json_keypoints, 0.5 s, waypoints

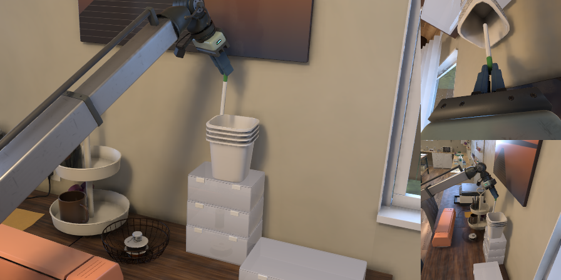R 991 521 1364, 57 14 -81, -23 97 0, 10. Camera 428 -778 1628, 35 88 -32, 93 -36 3
{"arm": {"points": [922.5, 504.9, 1461.1, 994.4, 506.6, 1363.9, 987.5, 535.8, 1363.9]}}

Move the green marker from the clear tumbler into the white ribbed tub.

{"arm": {"points": [965.7, 505.4, 1340.6, 1031.0, 510.7, 1239.5, 1026.4, 530.5, 1239.6]}}
